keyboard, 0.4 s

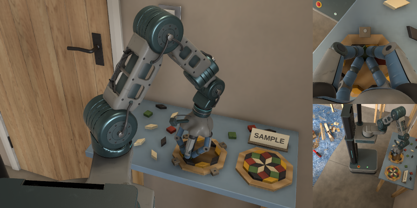R 104 790 822, -20 98 -9, 34 15 93, 14, tips 0 -16 157, 17 0 157, 0 16 158, -16 0 157. Base. Camera 1626, -1 58 81, 100 1 0

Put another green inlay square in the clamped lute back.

> a10 r29 w24 e3 l2 z22 thumb 0 -11 -1 index 11 0 0 middle 0 11 0 ring -11 0 0
